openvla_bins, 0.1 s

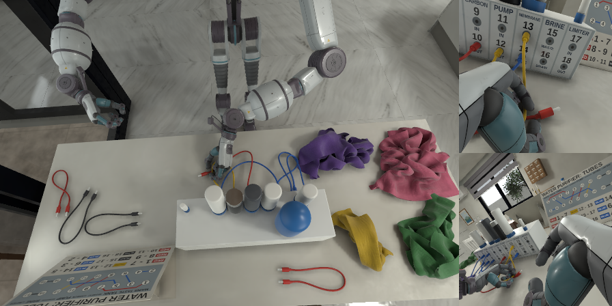R -422 -145 967, 93 19 33, 4 81 -58, 11, tips 24 36 133, 26 81 135, 8 54 93. L -91 77 1042, -62 57 54, -38 -82 42, 6, tips 24 -44 133, 25 -85 135, 8 -55 92. Base. Camera 970, -5 -43 -90

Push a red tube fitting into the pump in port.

128 128 128 128 128 128 24 128 128 128 128 128 128 128 128 128 128 128 128 128 128 128 10 128 128 128 128 128 128 128 128 128 128 128 128
